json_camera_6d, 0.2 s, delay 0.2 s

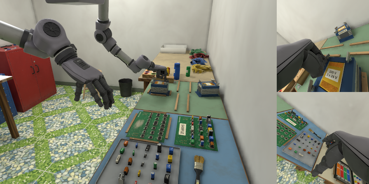R -142 25 573, 2 92 39, 96 9 -26, 96, tips 15 -12 123, 26 105 124, 5 106 125, -16 106 122, -40 102 103. L 191 -93 1321, 35 82 45, -84 49 -22, 0, tips 21 -44 80, 20 -46 124, 5 -44 75, -11 -40 66, -27 -37 60. Base. Camera 1316, -2 -92 -40
{"right": {"position": [-0.142, 0.025, 0.573], "rotation": [0.272, -0.384, 0.882, 0.962, 0.093, -0.256], "gripper": 0.096, "thumb": [0.015, -0.012, 0.123], "index": [0.026, 0.105, 0.124], "middle": [0.005, 0.106, 0.125], "ring": [-0.016, 0.106, 0.122], "little": [-0.040, 0.102, 0.103]}, "left": {"position": [0.191, -0.093, 1.321], "rotation": [0.403, 0.305, -0.863, -0.844, 0.489, -0.222], "gripper": 0.000, "thumb": [0.021, -0.044, 0.080], "index": [0.020, -0.046, 0.124], "middle": [0.005, -0.044, 0.075], "ring": [-0.011, -0.040, 0.066], "little": [-0.027, -0.037, 0.060]}, "base": [0.000, 0.000, 0.000]}

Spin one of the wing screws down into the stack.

{"right": {"position": [-0.142, 0.025, 0.574], "rotation": [0.272, -0.384, 0.882, 0.962, 0.093, -0.256], "gripper": 0.096, "thumb": [0.015, -0.012, 0.123], "index": [0.026, 0.105, 0.124], "middle": [0.005, 0.106, 0.125], "ring": [-0.016, 0.106, 0.122], "little": [-0.040, 0.102, 0.103]}, "left": {"position": [0.211, -0.098, 1.334], "rotation": [0.404, 0.306, -0.862, -0.844, 0.489, -0.222], "gripper": 0.000, "thumb": [0.021, -0.044, 0.080], "index": [0.021, -0.047, 0.125], "middle": [0.005, -0.044, 0.075], "ring": [-0.011, -0.039, 0.067], "little": [-0.027, -0.037, 0.060]}, "base": [0.000, 0.000, 0.000]}
